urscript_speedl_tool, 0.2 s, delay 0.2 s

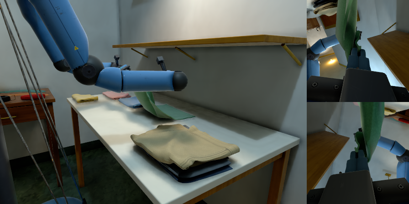R -7 131 941, -44 10 89, -79 43 -44, 4. L -124 130 1125, 62 11 -78, 73 -44 52, 4. Base. Camera 350, 0 25 97, 100 0 0

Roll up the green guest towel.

speedl(in_tool([0.004, 0.005, 0.003, 0.00, -0.01, 0.69]), a=5) # right
rq_move(252) # right
speedl(in_tool([0.006, 0.000, 0.003, 0.03, -0.03, -0.64]), a=5) # left
rq_move(255) # left
set_base([0.000, 0.000, 0.00])
